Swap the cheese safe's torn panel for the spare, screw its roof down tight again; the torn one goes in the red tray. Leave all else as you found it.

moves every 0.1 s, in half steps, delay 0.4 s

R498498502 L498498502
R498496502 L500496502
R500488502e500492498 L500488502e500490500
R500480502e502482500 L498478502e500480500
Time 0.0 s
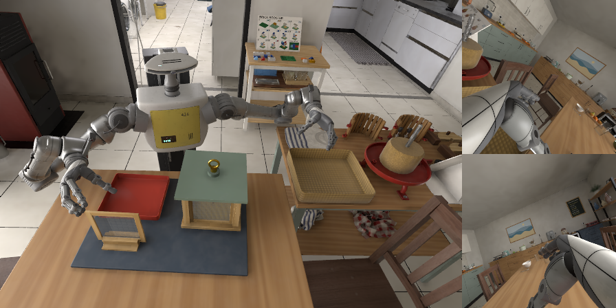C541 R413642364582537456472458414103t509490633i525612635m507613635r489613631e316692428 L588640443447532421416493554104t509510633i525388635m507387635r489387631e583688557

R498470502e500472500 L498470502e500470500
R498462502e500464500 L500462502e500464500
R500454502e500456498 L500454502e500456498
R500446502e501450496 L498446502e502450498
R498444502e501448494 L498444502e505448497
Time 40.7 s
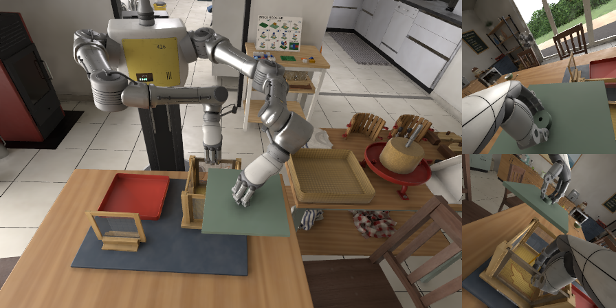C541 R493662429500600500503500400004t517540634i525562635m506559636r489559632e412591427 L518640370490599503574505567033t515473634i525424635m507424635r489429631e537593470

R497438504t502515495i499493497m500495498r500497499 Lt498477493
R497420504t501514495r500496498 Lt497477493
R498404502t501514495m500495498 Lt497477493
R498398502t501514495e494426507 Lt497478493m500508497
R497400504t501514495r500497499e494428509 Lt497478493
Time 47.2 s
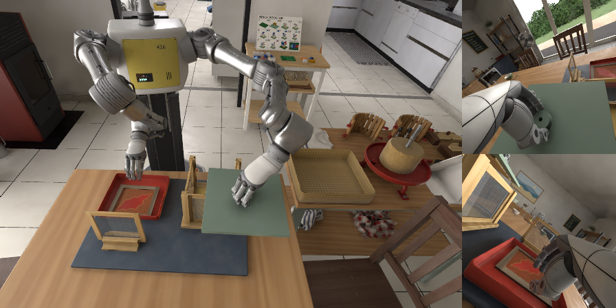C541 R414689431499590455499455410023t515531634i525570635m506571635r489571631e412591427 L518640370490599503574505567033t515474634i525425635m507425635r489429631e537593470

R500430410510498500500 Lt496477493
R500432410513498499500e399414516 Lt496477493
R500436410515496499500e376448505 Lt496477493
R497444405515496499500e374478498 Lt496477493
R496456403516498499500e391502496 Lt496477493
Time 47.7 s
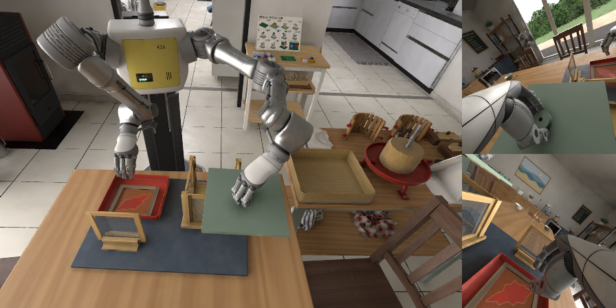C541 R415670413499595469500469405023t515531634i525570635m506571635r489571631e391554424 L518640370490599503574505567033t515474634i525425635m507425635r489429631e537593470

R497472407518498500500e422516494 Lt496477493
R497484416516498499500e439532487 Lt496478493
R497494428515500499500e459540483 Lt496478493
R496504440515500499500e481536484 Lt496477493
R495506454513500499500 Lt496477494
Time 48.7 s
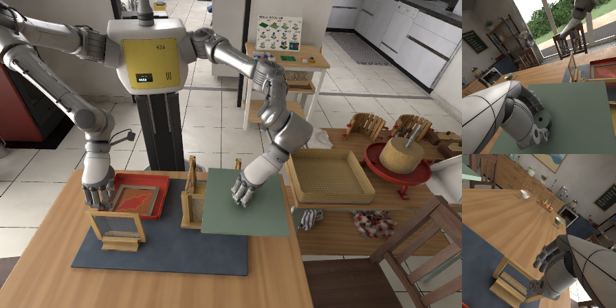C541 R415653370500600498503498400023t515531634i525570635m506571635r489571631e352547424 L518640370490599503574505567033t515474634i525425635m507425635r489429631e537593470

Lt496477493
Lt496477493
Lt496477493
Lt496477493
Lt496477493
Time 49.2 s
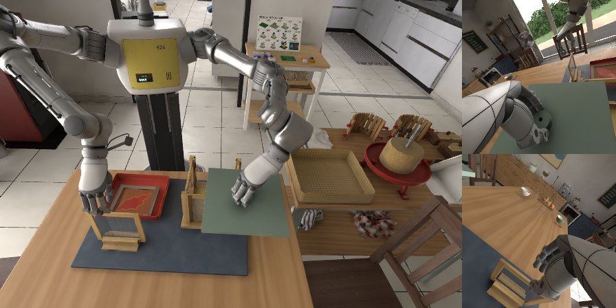C541 R415654367500600500503500400023t515531634i525570635m506571635r489571631e352549423 L518640370490599503574505567033t515474634i525425635m507425635r489429631e537593471

Lt496477493
Lt496477493
Lt496477493
Lt496477493
Lt496477493
Lt496477493
Lt496477493
Lt496477493
Lt496477493
Lt496477493
R499500504 Lt496477493
R499510504 Lt496477493
R499524504t500501500m500499500r500499500 Lt496477493
R499538504500498500500t501504500i500497500m500495500r500496500 Lt496477493
R499546504t501505500m500495500r500495500 Lt496477493
R499540504i500497501m500495500r500495500 Lt496477493
R500524502t501503501i500496501m500495500r500495500 Lt496477493
R497510504t500503500i500495500m500495500r500495500 Lt496477493
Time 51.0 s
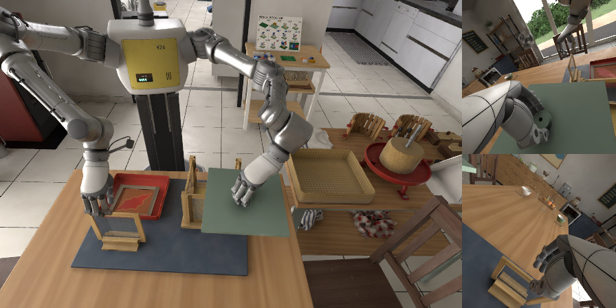C541 R415658367500600500503500400022t515531634i525570635m506570635r489571631e353551422 L518640370490599503574505567033t515474634i525425635m507425635r489429631e537593470

Rt501504500i500493500m500494500r500495500 Lt496477493
Rt501505500i500494500m500494500r500495500 Lt496477493
Ri500494500m500494500r500495500 Lt496477493
R500498502t500502499i500498499m500499499r500494500 Lt496477493
R500498502t501508497i499496498m500498498r500495500 Lt496477493
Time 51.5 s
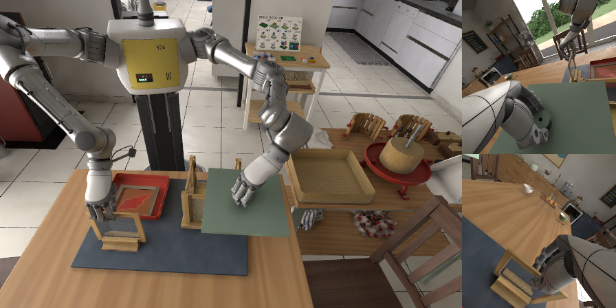C541 R415666367500600500504500400008t516538634i525564636m506561636r489562631e355556420 L518640370490599503574505567033t515474634i525425635m507425635r489429631e537593471

R500486502t501514495i498494497m500497498 Lt496477493
R500470502t502515494i498493497m500496498r500497499 Lt496477493
R497446504t501515495i499492497r500497498 Lt496477493
R499428506t501514495r500496498e487464516 Lt496477493
R505412517t501514495r500498499e487452522 Lt496477493
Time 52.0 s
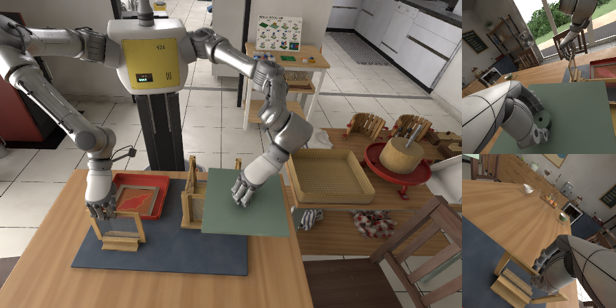C541 R415665367500600500504500400003t517539635i525559635m506558635r489556632e355556420 L518640370490599503574505567033t515474634i525425635m507425635r489429631e537593470

R510406531500500498500t501514495e484448527 Lt496477493
R520414553t501514495 Lt496477493
R529428576498498498500t501514495 Lt496477493
R535440587t501514495 Lt496477493
R536448591500498498500t501514495 Lt495477493
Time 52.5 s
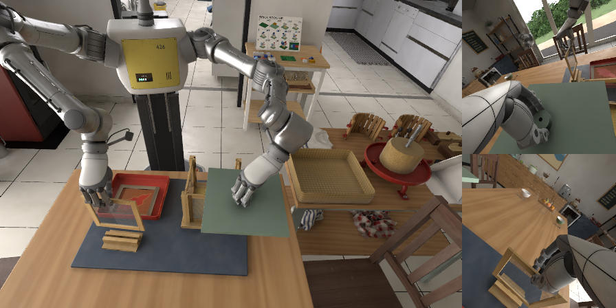C541 R416648369500600500504500400001t517540634i525559635m507557635r488555631e351547424 L518640370490599503574505567033t515474634i525425635m507425635r489429631e537593471

R538450594501498496500t501514495 Lt495477493
R537452596t501514495e525458528 Lt495477493
R538452594500498498500t501514495 Lt495477493
R542452592500498498500t501514495 Lt495477493
R554458587500500498500t501514495 Lt495477493
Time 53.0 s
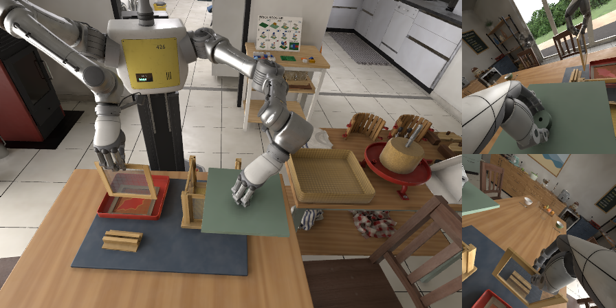C541 R425631389503600499505498400001t517540634i525559635m507557635r488555631e350533432 L518640370490599503574505567033t515474634i525425635m507425635r489429631e537593470

R565464579500500498500t501514495 Lt495477493
R582472566t501514495e580480517 Lt495477493
R593480554t501514495r500497499e591490515 Lt495477493
R600490541500498498500t501514495e596504510 Lt495477493
R602496529t501514495e597514506 Lt495477493
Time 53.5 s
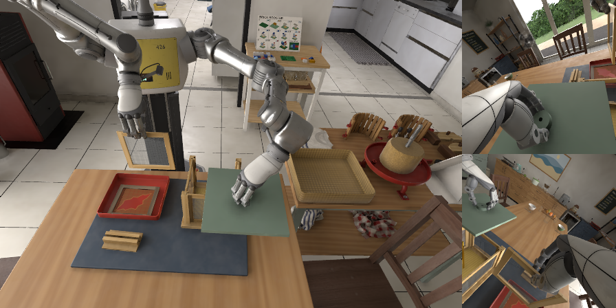C541 R437619413505600498506497400001t517540634i525559635m507557635r488555631e358522441 L518640370490599503574505567033t515474634i525425635m507425635r489429631e537593470

R602498521t501514495e595522503 Lt495477493
R600500519t501514495e591528505 Lt495477493
R592500519t501514495r501497498e584530507 Lt495477493
R582500517t501514495e574530509 Lt495477493
R572498515t501514495e563528509 Lt495477493
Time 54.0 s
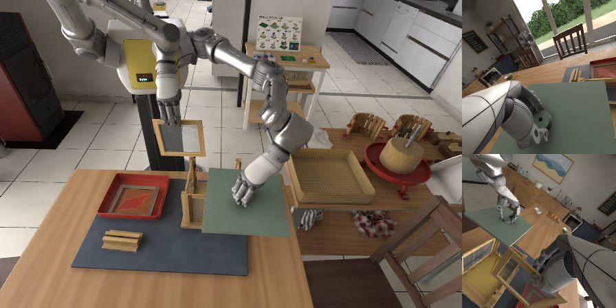C541 R464615424505600498507497400001t517540634i525559635m507557635r488555632e382519445 L518640370490599503574505567033t515474634i525425635m507425635r489429631e537593470

R561500513t501514496r500498499 Lt495477493
R543504509t501514496 Lt495477493
R531510506t501514495 Lt495477493
R516512503t501514495 Lt495477493
R504510503t501514495 Lt495477493
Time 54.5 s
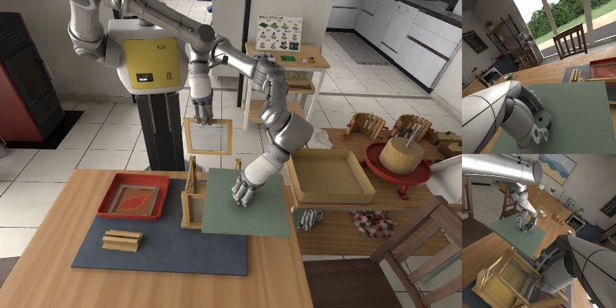C541 R487616428505600498507498400001t517540634i525559635m507557635r489555631e403525449 L518640370490599503574505567033t515474634i525425635m507425635r489429631e537593470

R498504502t501514495 Lt495477493
R495500503t501514495 Lt495477493
Rt501514495 Lt495477493
Rt501514495 Lt495477493
Rt501514495 Lt495477493
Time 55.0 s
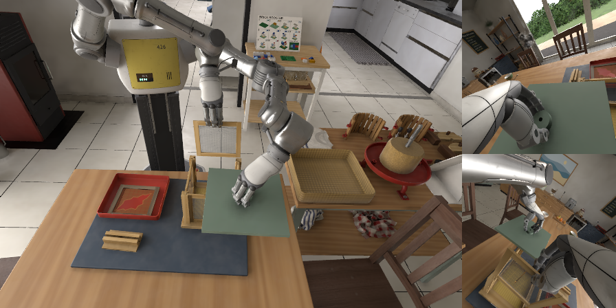C541 R494619429506600498507498400001t517541634i525559635m507557635r489555631e411529450 L518640370490599503574505567033t515474634i525425635m507425635r489429631e537593470

Rt500514495 Lt495477493
Rt500514495 Lt495477493
Rt500514495 Lt495477493
Rt500514495 Lt495477493
Rt500514495 Lt495477493
Rt500514495i498492497 Lt495477493
Rt500514495 Lt495477493
Rt500514495 Lt495477493
R496498501t500514495 Lt495477493
Rt500514495 Lt495477493
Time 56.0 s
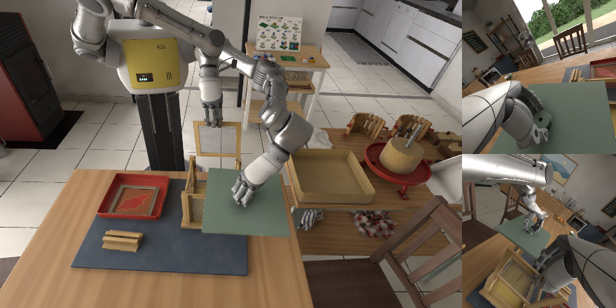C541 R494619429506600498507498400001t517541634i525559635m507557635r489555631e411529450 L518640370490599503574505567033t515474634i525425635m507425635r489429631e537593470

Rt500514495 Lt495477493
Rt500514495 Lt495477493
Rt500514495 Lt495477493
Rt500514495 Lt495477493
R495498503500498500500t500514495 Lt495477493
R493500505500496502500t500514495 Lt495477493
R493500505500494502500t500514495 Lt495477493
R495502503t500514495 Lt495477493
R497508504t500514495 Lt495477493
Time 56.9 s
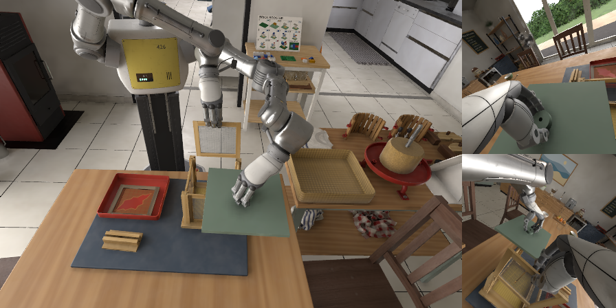C541 R493619429506600498507498400001t517541634i525559635m507557635r489555631e411529450 L518640370490599503574505567033t515474634i525425635m507425635r489429631e537593470

R495510503t500514495 Lt495477493
R491506502t500514495 Lt495477493
R489500502t500514495 Lt495477493
R490498498500498498500t500514495 Lt495477493
R493498496t500514495 Lt495477493
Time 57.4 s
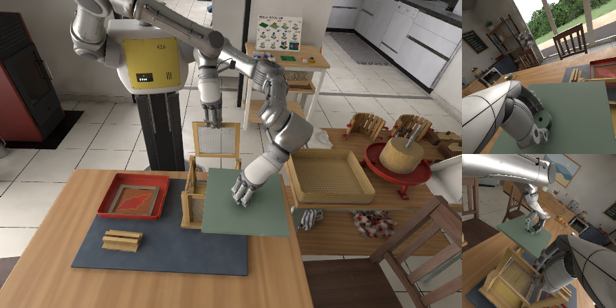C541 R493620429505600498510498401001t517541634i525559635m507557635r489555631e410529449 L518640370490599503574505567033t515474634i525425635m507425635r489429631e537593470

R493498494500496500500t500514495 Lt495477493
Rt500514495 Lt494477493
R491498504498500500500t500514495 Lt494477493
R490498508498502500500t500514495 Lt494477493
Rt500514495 Lt494477493
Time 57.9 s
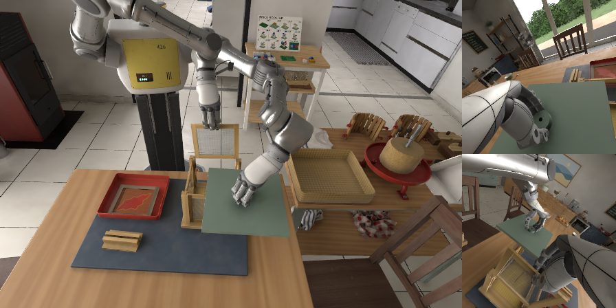C541 R492621429506600498511498401001t517541634i525559635m507557635r489555631e409529448 L518640370490599503574505567033t515474634i525425635m507425635r489429631e537593470

Rt500514495i499493497 Lt494477493m500507498
Rt500514495 Lt494477493
Rt500514495 Lt494477493
Rt500514495 Lt494477493
Rt500514495 Lt494477493
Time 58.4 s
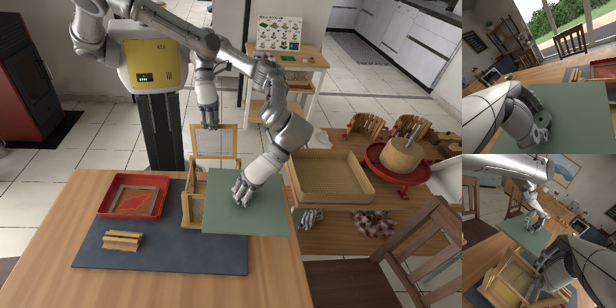C541 R490621429506600498512497401001t517541634i525559635m507557635r489555631e408529448 L518640370490599503574505567033t515474634i525425635m507425635r489429631e537593470

Rt500514495 Lt494477493
R500500502502500502500t500514495 Lt494477493
R502502502501500504500t500514495 Lt494477493
R502502502499500504500t500514495 Lt494477493
R502500502t500514495 Lt494477493
R502500502500500502500t500514495 Lt494477493
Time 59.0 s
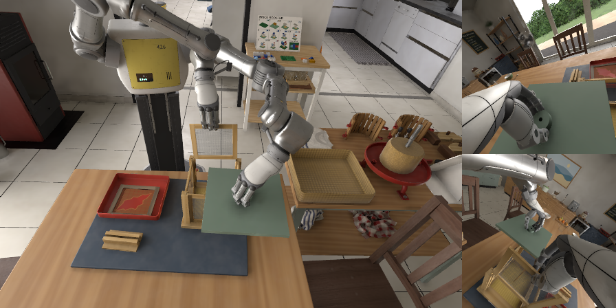C541 R490622429506600498512497401001t517541634i525559635m507557635r489555631e408529448 L518640370490599503574505567033t515474634i525425635m507425635r489429631e537593470

R500500502t500514495m499497499 Lt494477493
R500500502500500502500t500514495 Lt494477493
Rt500514495r500497498 Lt494477493
Rt499513496 Lt494477493
R498498502t499513496 Lt494477493
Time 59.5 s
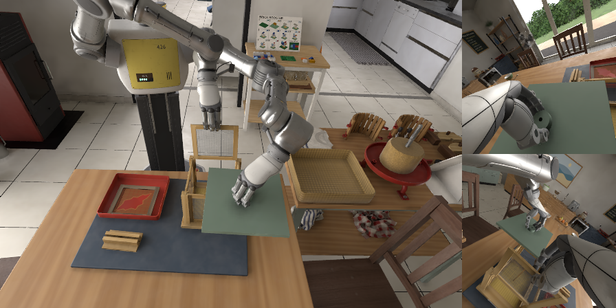C541 R492622429503600498512498401001t517541634i525559635m507557635r489555631e411530449 L518640370490599503574505567033t515474634i525425635m507425635r489429631e537593470

Rt499514495r500498499 Lt494477493
Rt499514495 Lt494477493
Rt499514495 Lt494477493
Rt499513495i499492498 Lt494477493
Rt499513495 Lt494477493
Rt499513495 Lt494477493
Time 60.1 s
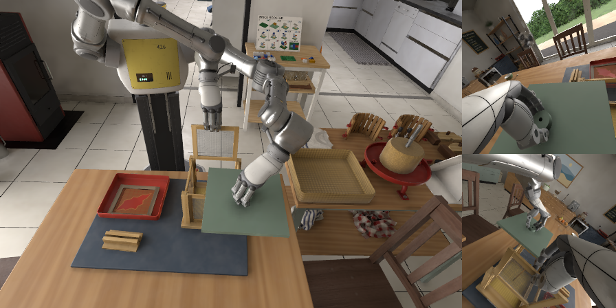C541 R492623429501600498512498401001t517541634i525560635m506558636r489555631e411531449 L518640370490599503574505567033t515474634i525425635m507425635r489429631e537593470

Rt499514495r500498499 Lt494477493
Rt499514495i498493497 Lt494477493
R498502502t499514495 Lt494477493
R500516502502500502500t499514495 Lt494477493
R502536500t499514495 Lt494477493
R502560498t499514495 Lt494477493
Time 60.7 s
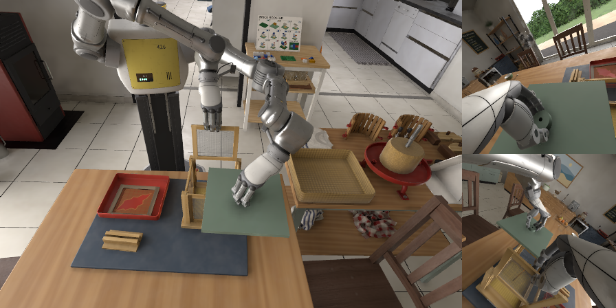C541 R492623429501600498512498401001t517541634i526559636m506557636r489555631e412531449 L518640370490599503574505567033t515474634i525425635m507425635r489429631e537593470

R500578500t499514495e534544493 Lt494477493
R498586502t499514495 Lt494477493
R497588504t499514495 Lt494477493
R497584504t499514495 Lt494477493
R497574504t499514495r500499499 Lt494477493
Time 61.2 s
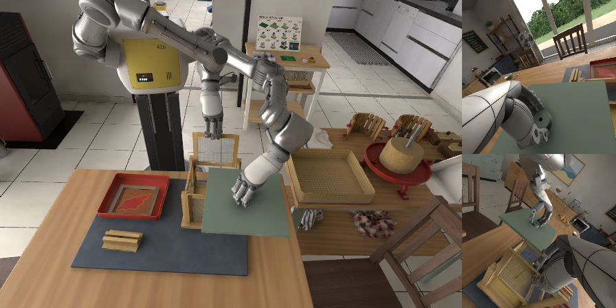C541 R493633428500600499511499401001t517541634i525559636m506557636r489555631e415536447 L518640370490599503574505567033t515474634i525425635m507425635r489429631e537593470

R496558501t498514495 Lt494477493
R495544503t499508497i499496498m500498499r500499500e511544486 Lt494477493
R497528504t500501500i500499500m500499500r500499500 Lt494477493
R498516502t500499500i500501500m500501500r500500501 Lt494477493
Rr500501500 Lt494477493
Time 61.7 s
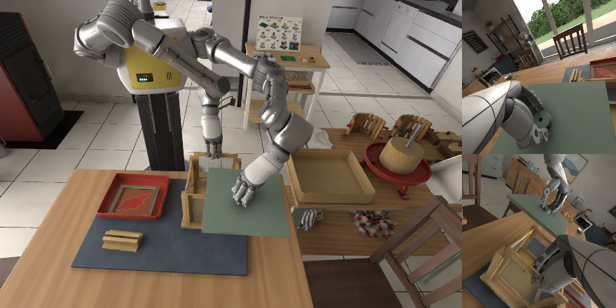C541 R493656428500600499512499401001t517541634i525559636m506557636r489555630e423548446 L518640370490599503574505567033t515474634i525425635m507425635r489429631e537593470

Rt500500499i500501500m500501500 Lt494477493
Rt500499500i500501500m500502500r500502499 Lt494477493
Rt499496500i500504500m500504500r500504500 Lt494477493
Rt499493500i500508500m500510500r500509500 Lt494477493
Rt499492500i500509500m500510500r500510500 Lt494477493
Rt499495500r500510501 Lt494477493
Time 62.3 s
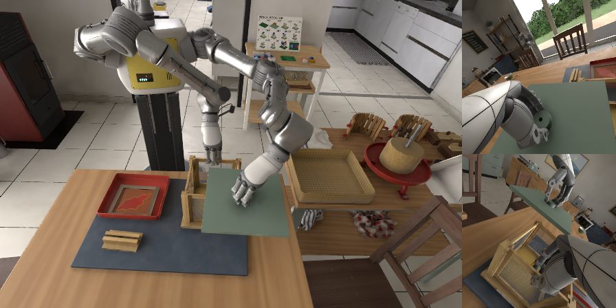C541 R493662428500600499512499401005t517539634i525561636m506559636r489556631e425554444 L518640370490599503574505567033t515474634i525425635m507425635r489429631e537593470

Ri500502500 Lt494477493
Lt494477493
R495488503 Lt494477493
R495474503r500501500 Lt494477493
R498450502 Lt494477493
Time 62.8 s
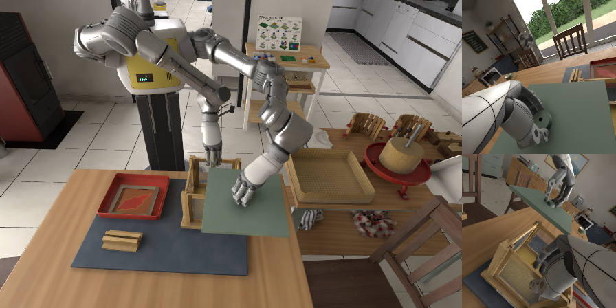C541 R493662428500600499512499401023t515531634i525570636m506570636r489568631e425554444 L518640370490599503574505567033t515474634i525425635m507425635r489429631e537593470

R498430502 Lt494477493
R484412499498498502500 Lt494477493
R468404497496498501500i500501500m501501500r500501500 Lt494477493
R439418489494496499500t499496500i500505500m501505500r500505500 Lt494477493
R411444484490494498500t499493500i500508500m500508500r500508500 Lt494477493
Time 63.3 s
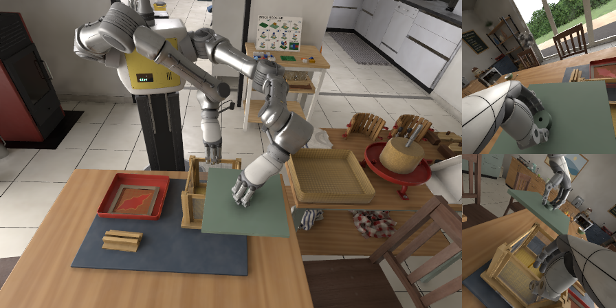C541 R493656428500600499512499401024t515530634i525571636m506570636r488571632e423550445 L518640370490599503574505567033t515474634i525425635m507425635r489429631e537593470

R394466478488494498500t498490500i500510500m500510500r500510500e426444495 L492494509t494477493
R388480477486494497500t499492500i500508500m500508500r500508500 L486494520t494477493
R388486477486494499500t499495500 L476494536t494477493
R388486479486494499500 L467494552t494477493m500508497
R386486478486494499500 L458494565t494477493e547498551
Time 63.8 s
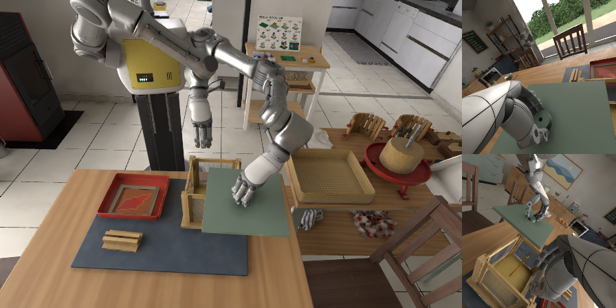C541 R484637426501600495514494401030t515528634i525574636m507574636r488575632e409533445 L518640370490599503574505567033t515474634i525425635m507425635r489429631e537593470

R386486478486494499500 L453494570500500498500t494477493e543496550
R388488477486494499500 L450496571t494477493e537494547
R392488478486494499500 L450498571t494477493e532492543
R410488481488496498500 L454494566t494477493
R429492485492496498500e440496496 L459494561t494477493
